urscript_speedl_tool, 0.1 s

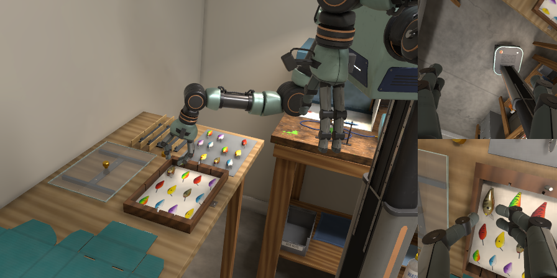R -69 695 1179, -24 97 3, 96 25 -12, 25, tips 0 -21 145, 12 20 146, -12 21 147. L 216 303 662, 0 100 0, -9 0 100, 126, tips 0 75 145, 12 -74 147, -12 -74 147. Base. Camera 763, 3 46 89, 100 -7 0

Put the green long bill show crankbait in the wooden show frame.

speedl(in_tool([0.049, 0.006, -0.004, -0.07, 0.02, 0.45]), a=5) # right
rq_move(205) # right
set_thumb([0.000, 0.000, 0.000]) # right
set_index([0.000, 0.000, 0.000]) # right
set_middle([0.000, 0.000, 0.000]) # right
speedl(in_tool([0.000, 0.000, 0.000, 0.00, 0.00, 0.00]), a=5) # left
rq_move(0) # left
set_thumb([0.000, 0.000, 0.000]) # left
set_index([0.000, 0.000, 0.000]) # left
set_middle([0.000, 0.000, 0.000]) # left
set_base([0.000, 0.000, 0.00])
